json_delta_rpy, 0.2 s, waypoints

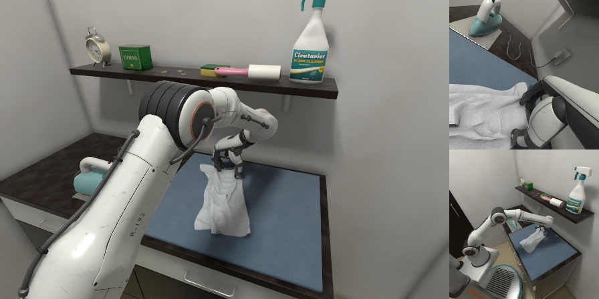R 551 -497 23, 7 -8 -99, 91 42 3, 63, tips 22 22 177, 33 106 178, 9 106 178, -14 57 94, -30 56 85. Camera -129 -153 578, 77 -37 -51, -43 -90 0

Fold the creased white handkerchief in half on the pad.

{"arm": {"position": {"x": 2.7, "y": 0.9, "z": -4.0}, "rotation": {"roll": 0.3, "pitch": -0.3, "yaw": 0.1}, "grip": 0.54, "thumb": {"thumb_x": 0.0, "thumb_y": -7.1, "thumb_z": 0.0}, "index": {"index_x": 0.0, "index_y": 4.4, "index_z": 0.0}, "middle": {"middle_x": 0.0, "middle_y": 4.3, "middle_z": 0.0}, "ring": {"ring_x": 0.0, "ring_y": 0.0, "ring_z": 0.1}, "little": {"little_x": 0.4, "little_y": 0.0, "little_z": 0.1}}}
